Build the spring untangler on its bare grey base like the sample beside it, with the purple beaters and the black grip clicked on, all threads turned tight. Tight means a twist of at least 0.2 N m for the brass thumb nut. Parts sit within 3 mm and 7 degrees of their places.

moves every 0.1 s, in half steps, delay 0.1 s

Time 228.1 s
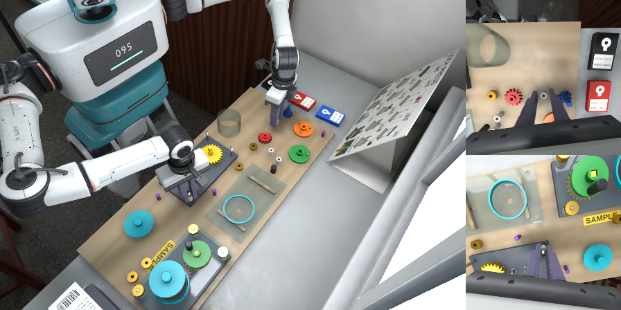C556 R467715360500600500416500445014e403635322 L534719437500600500549500587030e523634509

hold
R500500500500500500512 L500500500500500500470
hold
hold
hold
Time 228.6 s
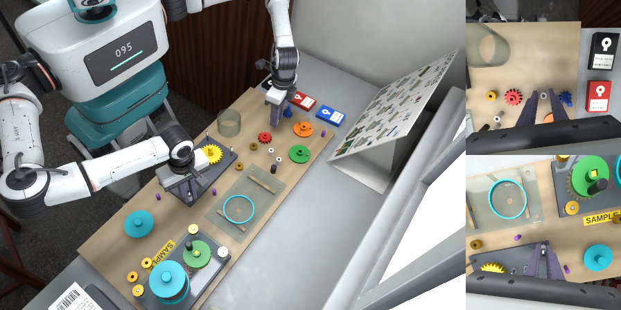C556 R467715360501600500416500445014e403636322 L534719437500600500549500587017e523634509

hold
hold
R500498500 L500498500
R500484500 L500484500
R498462499500500500540 L495466496
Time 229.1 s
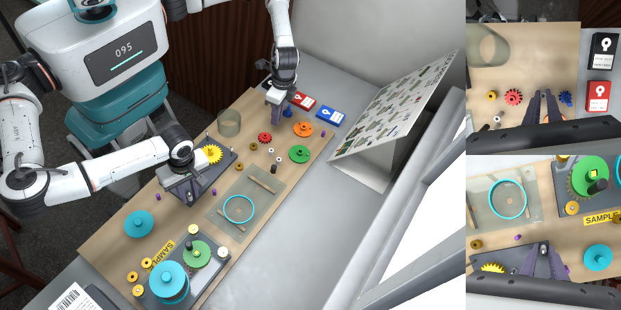C556 R467715360500600500416500445026e403635322 L534718437500600500549500587015e523634509

R500434494500498500540 L479446479500498500500
R500416484500496500540 L461434460
R501426453500486500540 L447438445501496498500
R502446422502476501500 L438450437502494501500e516470439
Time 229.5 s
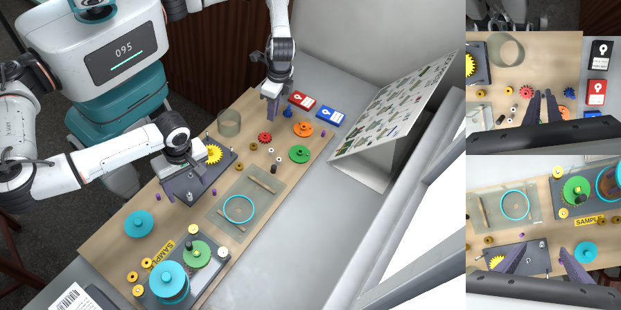C556 R467699358501600500418501443097e401629321 L528706431501600500548500588015e524631507

R501472402502472501500 L432460432502492501500
R501496397499470502500 L430466428500492500500
R500516406497472500500 L429476427499492502500
R501526423498476499500e484506494 L429484427499494502500
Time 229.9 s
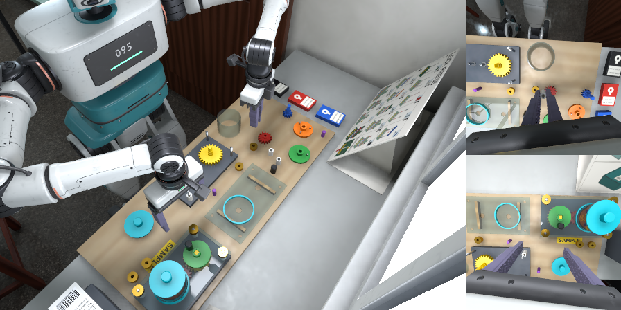C556 R467695336500600501432500426106e394628319 L513697416501600501543499590015e527625491

R501526453500486500500e490506496 L430496428499494502500
R501520477498494499500 L438508435499494502500
R499514492 L458526457499496502500
L479534479
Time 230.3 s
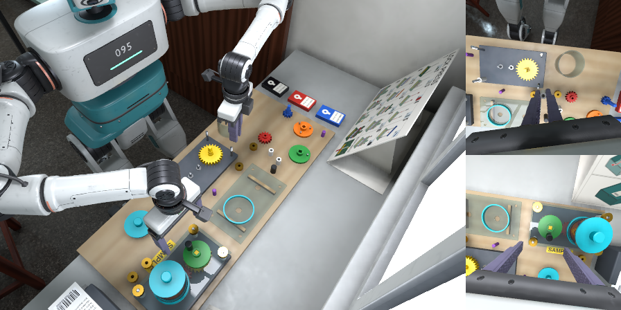C556 R467700327501600500440501420106e392630318 L498697401500600501538499592015e526623471

L492528493
L500518497
L500512500
L500508500
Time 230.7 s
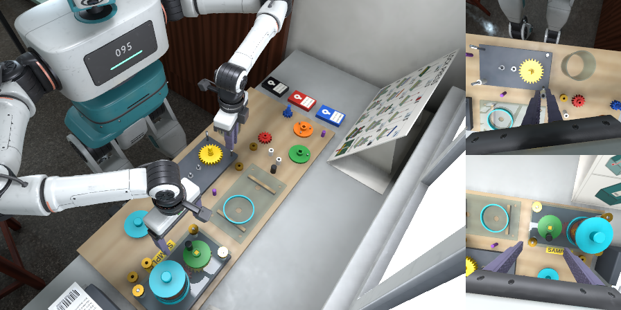C556 R467700327501600500440500420106e392630317 L496703399500600500538500592015e526626468

L500506500
L500506500
L500504500
L500502500
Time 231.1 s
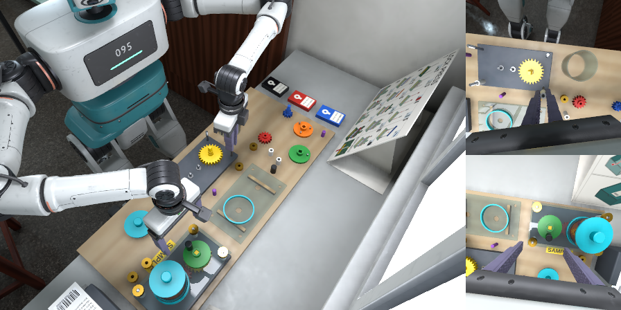C556 R467700327501600500439500420106e392630317 L496704399500600500538500592015e526627468

hold
L500500500500498500500
hold
hold
L500512500e500498500
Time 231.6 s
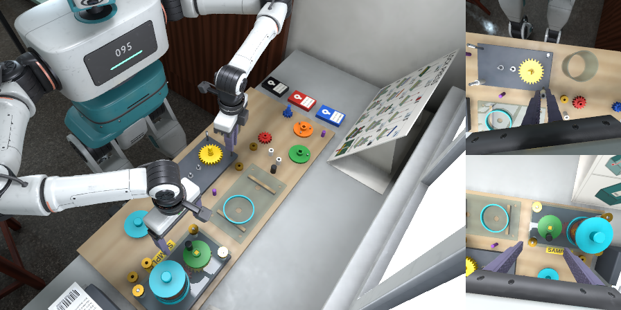C556 R467700327501600500439500420106e392630317 L496704399500600500537500593015e526627467

L500526500
L501532498
L500532500
L500540500
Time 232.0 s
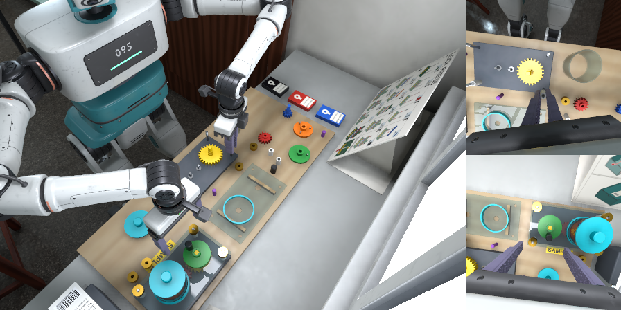C556 R467700327501600500440500420106e392630317 L496708399500600500537500593015e526628467

L500550500
L500550500
L500518497497502500512
L498502499
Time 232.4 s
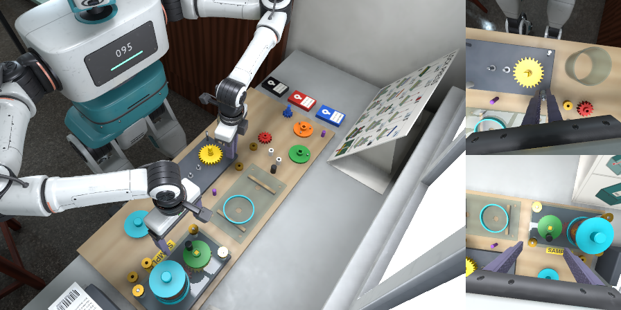C556 R467701327501600500439500420106e392630317 L496715399500600501537499593014e526631466

hold
hold
L502496501
L502482501
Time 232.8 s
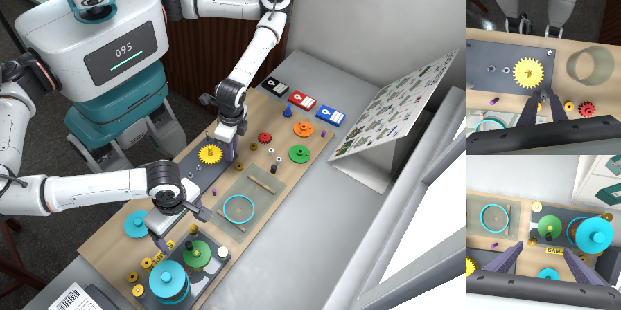C556 R467700327501600500439500420106e392630317 L496715399500600500538500593027e526632466

L500462500
L503438503
L512424511
L532430533
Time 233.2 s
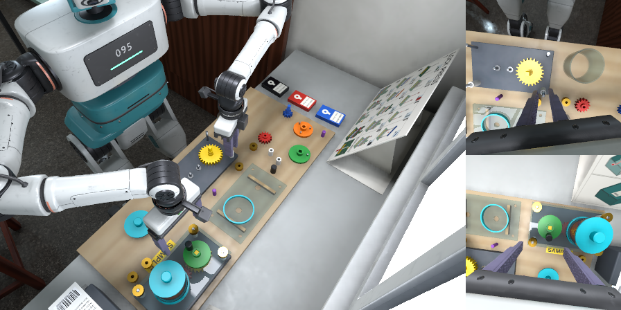C556 R467700327501600500439500420106e392630317 L497707400500600500538500593027e526628468

L556448557502504501500e504476578
L570468569
L576484575501504498500
L577496576501504498500
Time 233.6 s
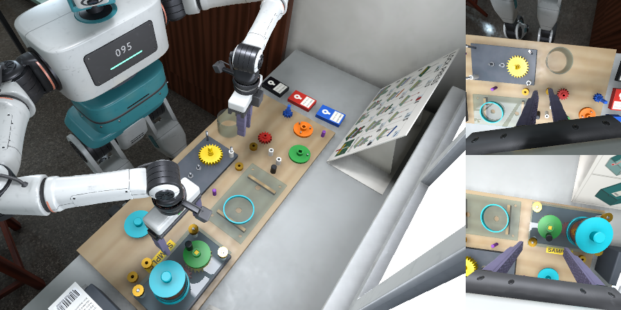C556 R467700327501600500439501420106e392630317 L508695410500600500539500592027e527623483

L577502576501504498500
L577508576501504498500
L576512575503504500500
L576520575502504501500e480514562
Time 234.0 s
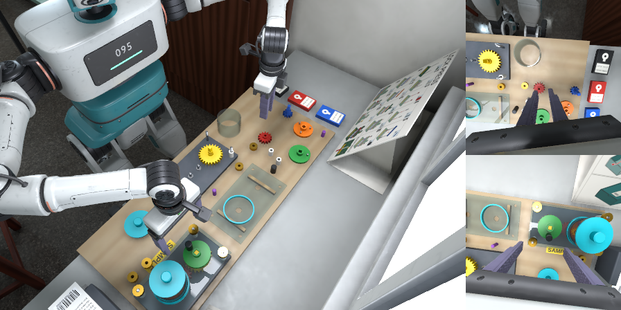C556 R467700327501600500439501420106e392630317 L525695427500600500543500591027e525627503

L573526572500504500500e479512554
L564530564500504497500
L551534551501504498500
L532532531
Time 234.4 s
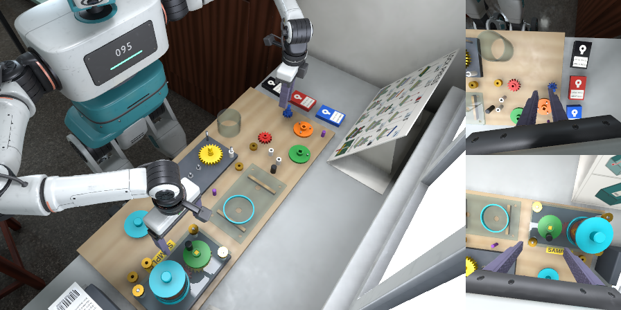C556 R467700327501600500439500420106e392630317 L541700443500600499545501589027e520630515

L515524513
L505512504
L502504501
hold
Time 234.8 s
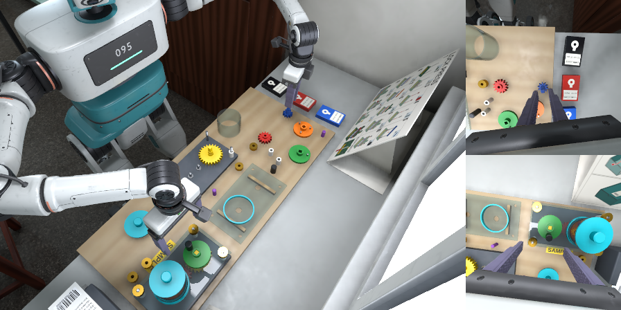C556 R467700327501600500439500420106e392630317 L546706447500600500546500589027e519632517

hold
L497504497
L495512496
L497522497500502500500
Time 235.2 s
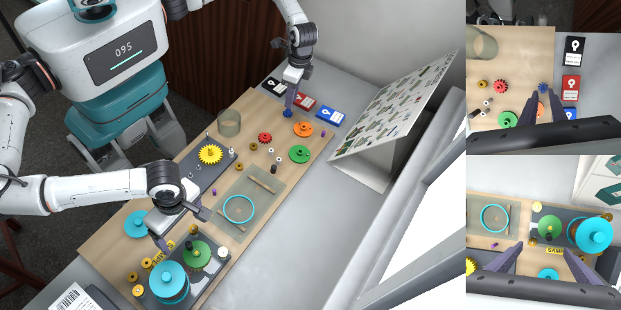C556 R467700327501600500439500420106e392630317 L545707447500600500546500589027e519632517

L500526500
L500524500
L500520500
hold
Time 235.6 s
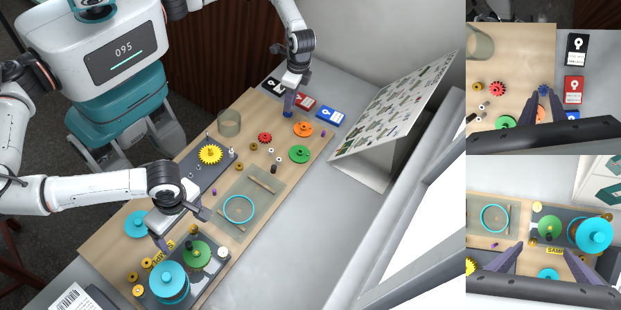C556 R467700327501600500439500420106e392630317 L545712447500600500547500588027e520633516

hold
L500500500500500500474
hold
hold
hold
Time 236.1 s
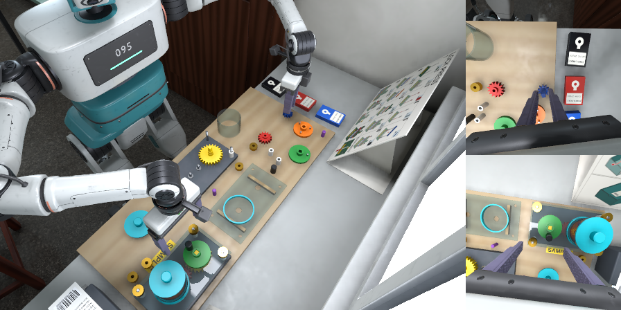C556 R467700327501600500439500420106e392630317 L545713447500600500547500588025e520634516

hold
hold
L500498500
L498484499500498500500
L491468492500494500500
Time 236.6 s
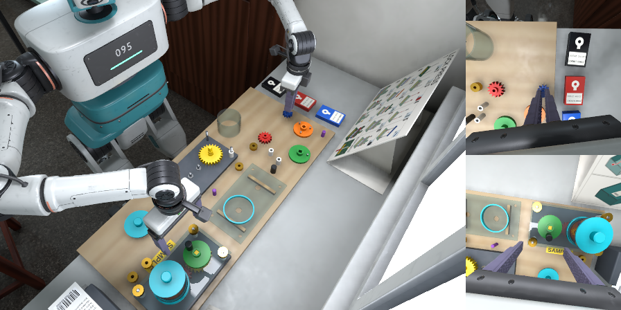C556 R467700327501600500439500420106e392630317 L545713447500600500547500588009e520634516

L470458474500484500500
L447456454500474500500
L435462443500468500500e515478465
L431470439500464500500
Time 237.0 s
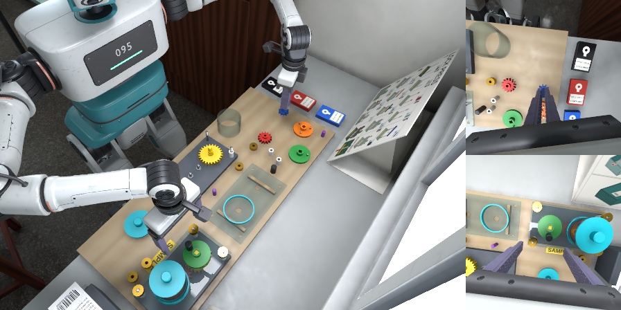C556 R467700327501600500439500420106e392630317 L539704441500600500536500593009e521632514

L428476439500464500500
L428482439499464502500
L431484439499464502500
L431486439499462502500e513480434
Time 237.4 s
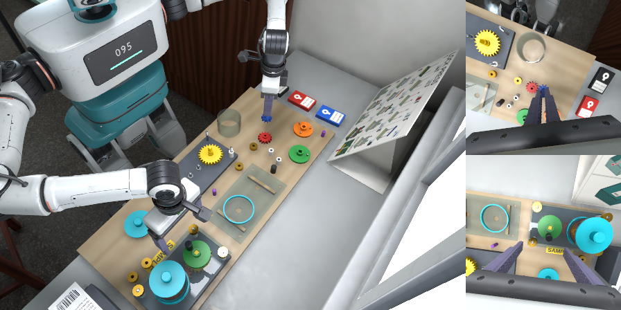C556 R467700327501600500439500420106e392630318 L523699428501600500509499600009e525628503

L429488438499462502500e510478429
L429490438499464502500e507482426
L431492439499464502500e502484422
L431492439499464502500
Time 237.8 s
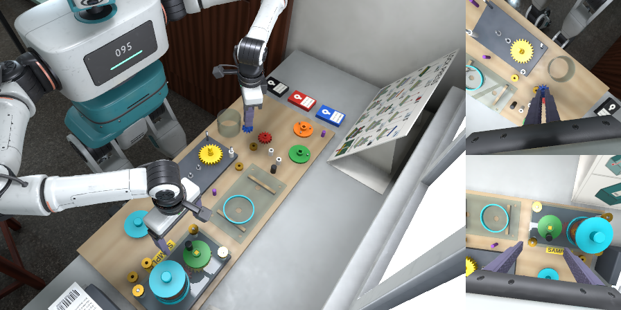C556 R467700327501600500439500420106e392630318 L507696414500600500481500598009e527623486

L429494438499462502500
L428496439500462500500
L431498439500464500500
L431502439497464500500
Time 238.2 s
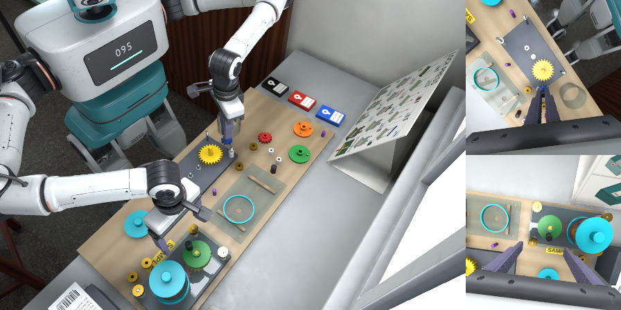C556 R467700327501600500439500420106e392630318 L491695401500600501454499589009e525620467

L431504439497464500500e471488421
L431506439499464502500e465488421
L433512443499466502500
L440522450498468499500
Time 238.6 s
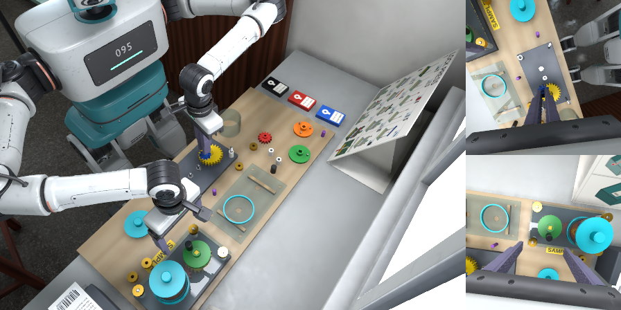C556 R467700327501600500439500420106e392630318 L475695387500600501432500573009e518618448

L461530466498478499500
L482534481499490502500
L492526493
L498516499
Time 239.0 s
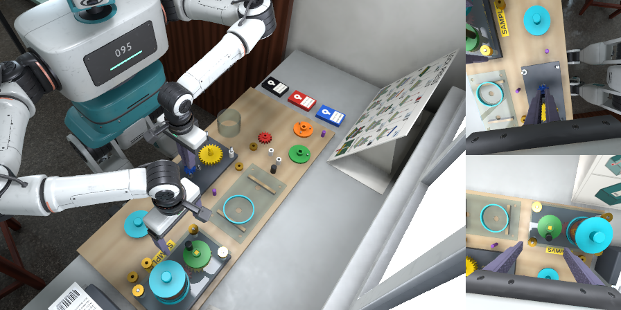C556 R467700327501600500439500420106e392630317 L466701380500600501420500561009e512620437

R500500500 L500510500
L500508500
L500508500
L500508500
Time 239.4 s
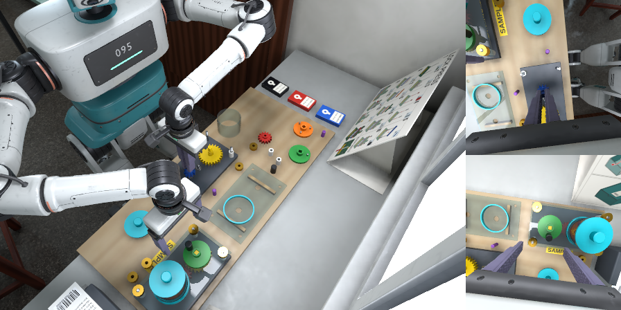C556 R467700327501600500439500420106e392630318 L466704379500600500420500561009e512622437

hold
hold
hold
L500508500
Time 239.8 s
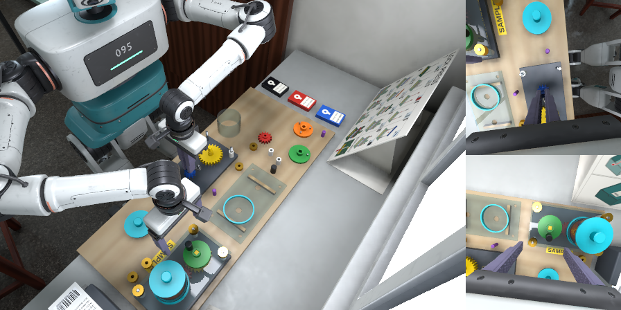C556 R467700327501600500439500420106e392630318 L466705379500600500420500561009e512623436

L500516500
L500516500
L500510500500498500513
L500506500
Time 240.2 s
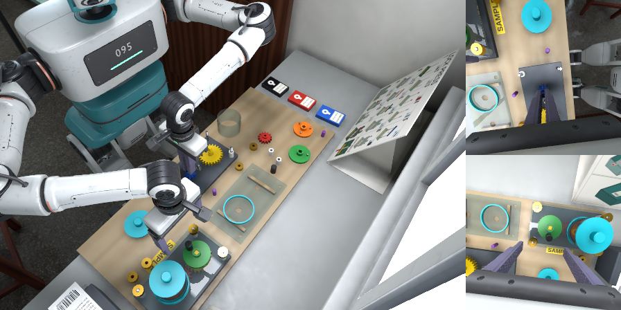C556 R467700327501600500439500420106e392630318 L466708380500600500420500561009e512624436

hold
hold
hold
hold
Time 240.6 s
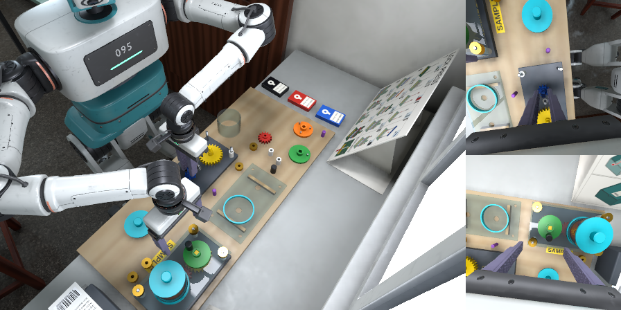C556 R467700327501600500439500420106e392630318 L466709380500600500420500560022e512624436

L500498500
L500486500
L500470500500502500510
L503452503
L512442508500504500500
